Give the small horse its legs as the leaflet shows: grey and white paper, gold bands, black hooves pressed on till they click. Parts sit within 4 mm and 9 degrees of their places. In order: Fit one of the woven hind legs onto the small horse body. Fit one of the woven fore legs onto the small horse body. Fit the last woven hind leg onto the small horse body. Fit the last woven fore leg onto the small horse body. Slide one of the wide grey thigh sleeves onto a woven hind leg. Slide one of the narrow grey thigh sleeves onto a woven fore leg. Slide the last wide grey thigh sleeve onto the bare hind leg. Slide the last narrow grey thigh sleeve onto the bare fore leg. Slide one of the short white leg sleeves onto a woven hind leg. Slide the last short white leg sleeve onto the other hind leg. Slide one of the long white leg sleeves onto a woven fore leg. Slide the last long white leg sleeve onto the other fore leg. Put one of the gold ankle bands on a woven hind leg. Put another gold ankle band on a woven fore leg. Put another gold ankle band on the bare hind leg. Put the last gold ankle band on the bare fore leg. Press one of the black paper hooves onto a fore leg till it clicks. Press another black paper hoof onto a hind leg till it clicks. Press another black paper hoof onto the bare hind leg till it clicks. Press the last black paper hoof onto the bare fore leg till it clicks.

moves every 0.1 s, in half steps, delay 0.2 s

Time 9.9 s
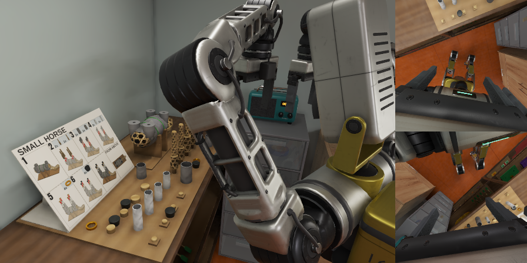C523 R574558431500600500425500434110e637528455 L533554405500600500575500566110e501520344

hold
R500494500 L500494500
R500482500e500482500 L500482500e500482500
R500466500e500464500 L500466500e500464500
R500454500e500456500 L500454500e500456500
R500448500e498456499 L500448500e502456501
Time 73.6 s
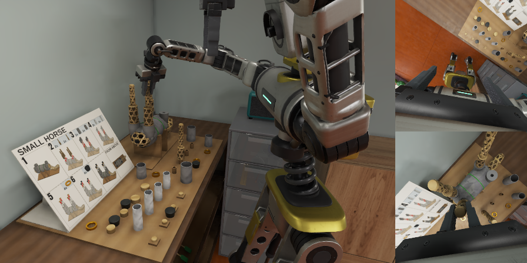C523 R449581530476593529577500564038e526544544 L507520406500600500495500600110e535486343

hold
R512496490500502500500
R527494477500506500500
R546500472500514500500
R565512472500522500500
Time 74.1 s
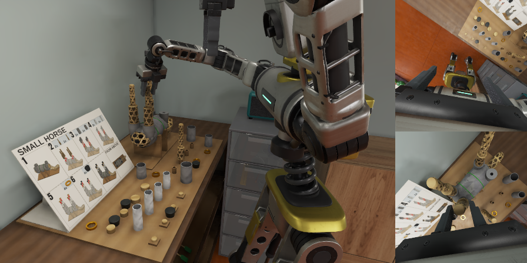C523 R452580528476593529578501563038e527544545 L507520406500600500495500600110e535486343

R576530483499528498500
R579546497499534498500
R576558509499536498500
R574564516499536498500
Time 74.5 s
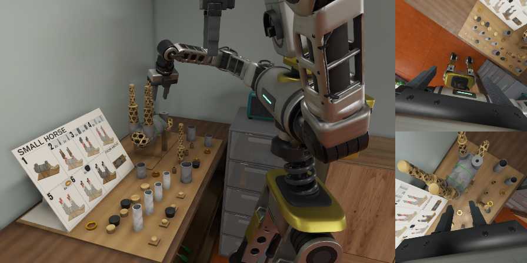C523 R467586524482593533589501546038e534546548 L507520406500600500495500600110e535486343

R568566517500534500500
R560566520500530500500
R544554516499520498500
R526538509
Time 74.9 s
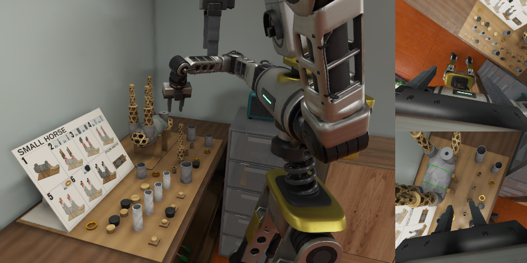C523 R482600528491593537598500522038e544550551 L507520406500600500495500600110e535486343

R511520503500502500500
hold
R500500500
hold
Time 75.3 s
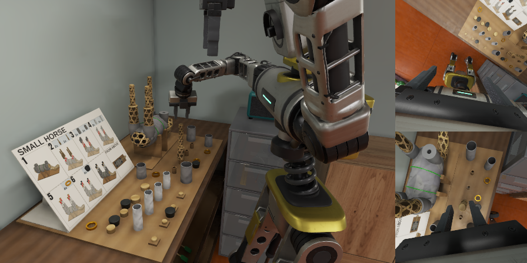C523 R485606529493593537598500518038e547550551 L507520406500600500495500600110e535486343

hold
R500514500500500500495
R498530501
R498546501500500500495
R499554498
R499546498
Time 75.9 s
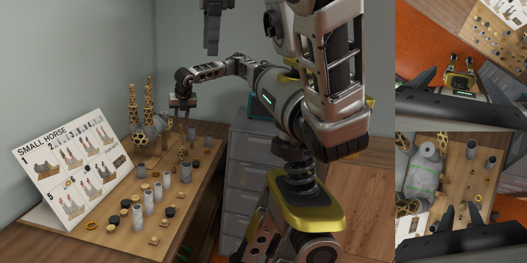C523 R485610529493593537598500518028e546551551 L507520406500600500495500600110e535486343

R500534500
R500524500
R500518500
R500510500
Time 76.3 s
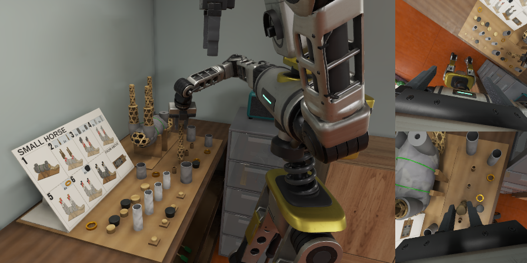C523 R485619529493593537598500518028e545552551 L507520406500600500495500600110e535486343

hold
hold
R500498500500500500495
hold
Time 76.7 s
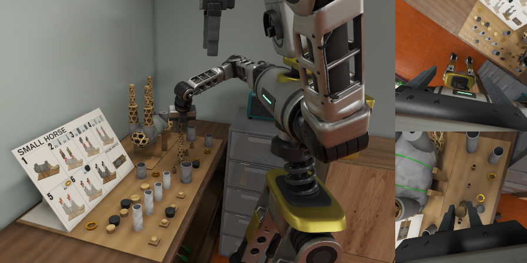C523 R485621529493593537598500518028e545552551 L507520406500600500495500600110e535486343

R500500500500500500495
hold
R500500500500500500495
hold
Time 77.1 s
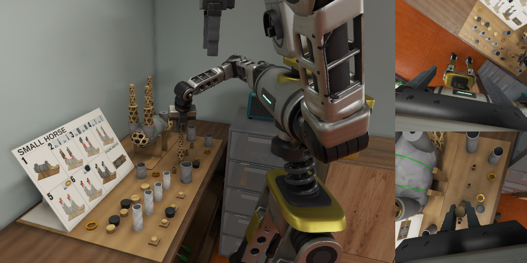C523 R485621529493593537598500518022e545552551 L507520406500600500495500600110e535486343

hold
R500484500
R500464500
R499444502
R496432507
R491420517
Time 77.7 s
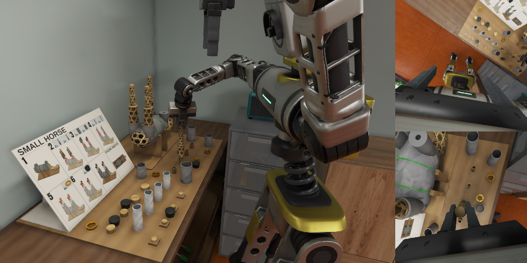C523 R485614529493593537598500518022e546551551 L507520406500600500495500600110e535486343

R483414528
R478414538
R475418547
R470422553
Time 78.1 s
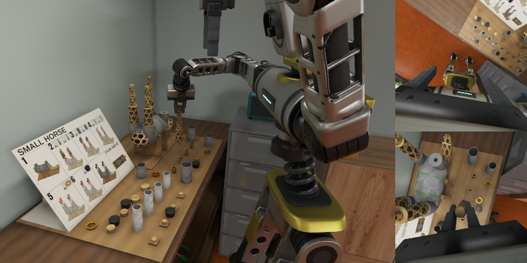C523 R482595535493593537598500518022e548550552 L507520406500600500495500600110e535486343

R467428558e482486495
R465434563e479484494
R462440570e475484493
R460452575e470488490
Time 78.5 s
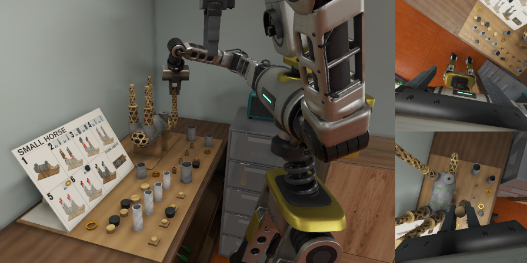C523 R475579547493593536598500518022e544547551 L507520406500600500495500600110e535486342

R457462578e466486489
R458476575
R462490568
R473504548
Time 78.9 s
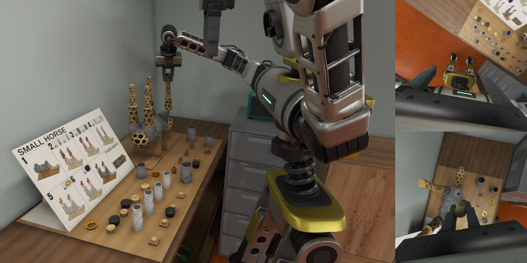C523 R466571564493593536598500518022e537544549 L507520406500600500495500600110e535486343

R481512529
R492510515
hold
hold
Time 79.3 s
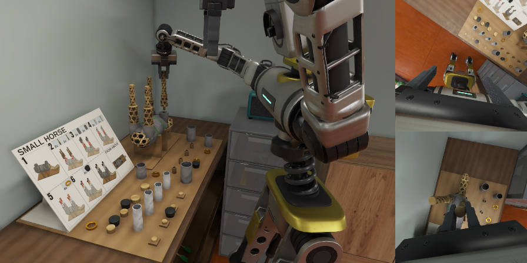C523 R462572571493593537598500518022e534544548 L507520406500600500495500600110e535486343

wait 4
R498502499
hold
hold
hold
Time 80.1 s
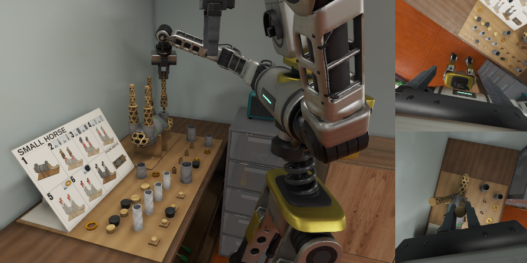C523 R461572571493593537598500518022e534544548 L507520406500600500495500600110e535486343

R500502500
R499506498
R501510498
R502512499499500498500
R500512500
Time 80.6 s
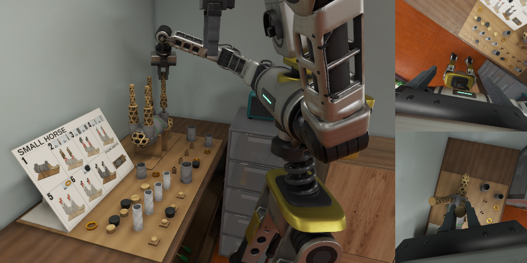C523 R461573571493593537598500518022e534544548 L507520406500600500495500600110e535486343

R500512500
R500510500
R500512500
R500512500
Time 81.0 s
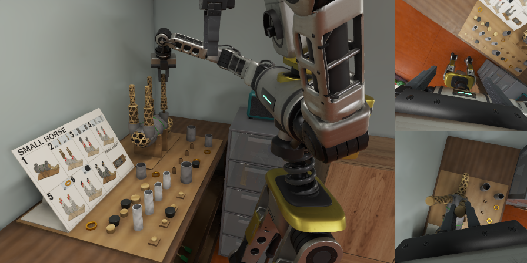C523 R461576571493593537598500518022e534545548 L507520406500600500495500600110e535486343

R500512500
R502510499
R502510499
R500512500
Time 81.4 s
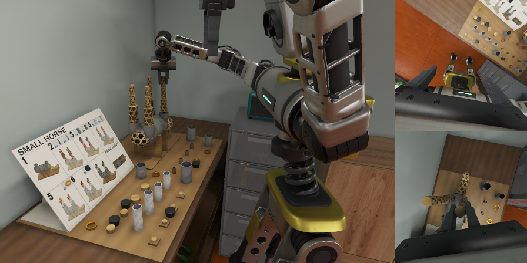C523 R461579571493593537598500518022e535545548 L507520406500600500495500600110e535486343

R500510500
R500506500
hold
hold
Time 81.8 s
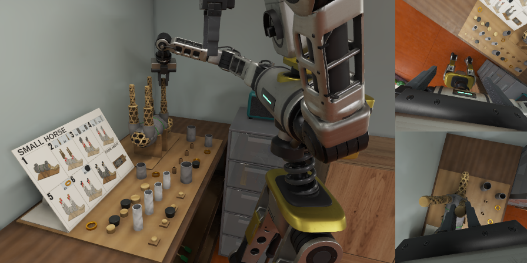C523 R461580571493593537598500518022e535546548 L507520406500600500495500600110e535486343

R500502500500500500516
hold
hold
R503504491
R510510472
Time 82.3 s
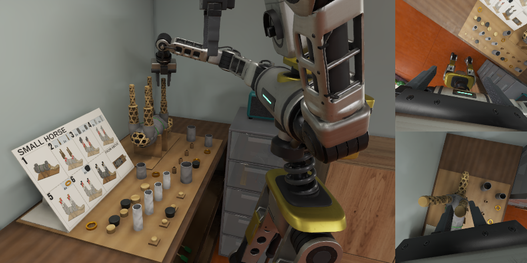C523 R462581571493593537598500518038e536546548 L507520406500600500495500600110e535486343

R519524451502498501500
R526538434504494501500
R529550422507492502500
R532554417507490502526
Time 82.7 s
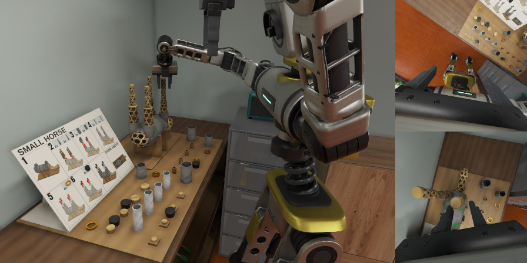C523 R464585563492592538598500519038e540548550 L507520406500600500495500600110e535486343

R534556417507488502500
R534558417507488504500
R534558417509488503500
R534558419509486503500
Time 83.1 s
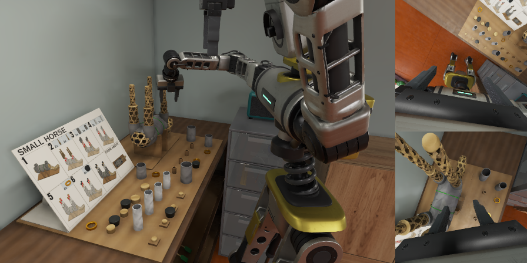C523 R471596545487589543596501527064e545550551 L507520406500600500495500600110e535486343

R532558417509486503500
R532558417509486502500e462506493
R532558419509488502500
R532558419507488504500
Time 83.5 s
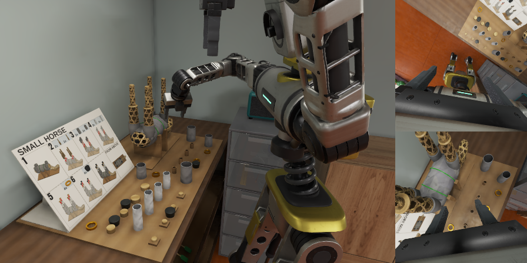C523 R479609527480585548593501537064e540552550 L507520406500600500495500600110e535486343

R534560419507488504500
R532560419507488502500e423536460
R531558422507490502500e419538451
R529556429507492502500e427550445
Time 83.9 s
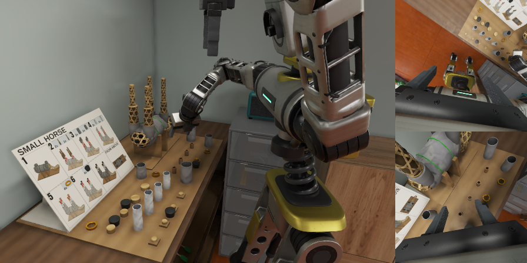C523 R486622509473581552589501545064e525558543 L507520406500600500495500600110e535486343

R523548445504494501500e448546453
R514534464e469530467
R507520481
hold
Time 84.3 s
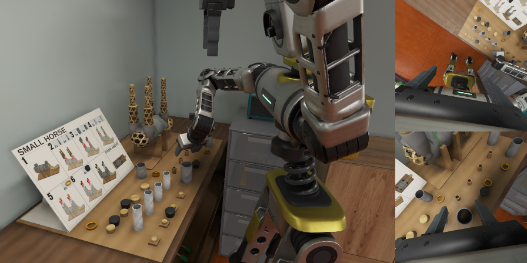C523 R492633495469579554586500550064e513567533 L507520406500600500495500600110e535486343

hold
hold
hold
R500520500500500500497
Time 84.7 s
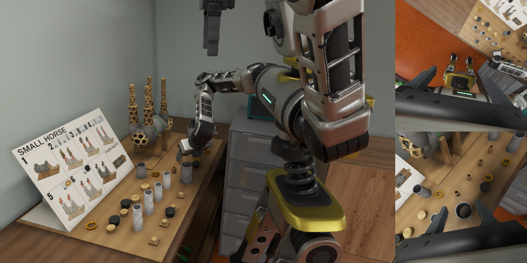C523 R492635494469579553587500550064e512568533 L507520406500600500495500600110e535486343

R501540502
R501548504500500500497
R502546501
R502536499500500500497
